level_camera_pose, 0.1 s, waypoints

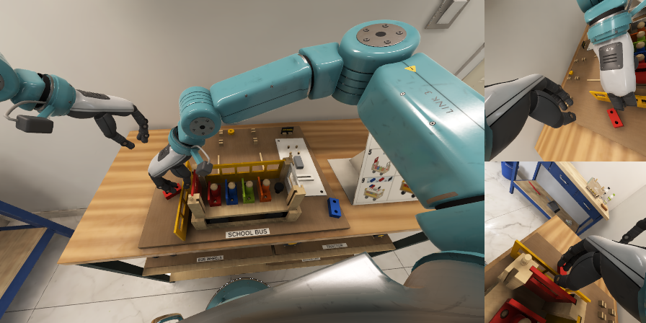R -164 363 222, 6 100 0, -99 6 -9, 18, tips 15 30 124, 24 63 126, 6 64 125. L -261 270 294, 0 100 1, -55 1 -83, 14, tips 15 -32 125, 24 -62 126, 6 -61 125. Base. Head -16 50. Camera 483, 0 77 64, 100 0 0
R459591305506600500401506491018t500500500i500500500m500500500 L435567323500600501445501417014t500500500i500500500m500500500 B500500500 E500500

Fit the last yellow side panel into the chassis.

R459595305506600500401506491013t500503500i500498500m500498500 E501500
